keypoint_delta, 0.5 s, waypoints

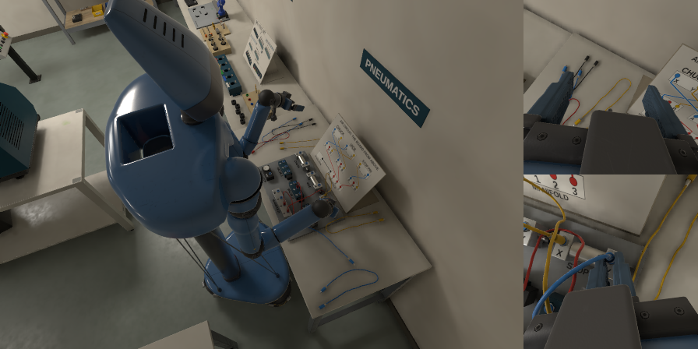R 222 1250 651, 37 82 44, 76 0 -64, 12. L 69 997 1121, 59 64 49, 64 0 -77, 94. Base. Camera 2134, -8 82 57, 100 10 0

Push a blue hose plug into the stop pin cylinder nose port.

R500519500508500493491500508 L500500500 B500500500
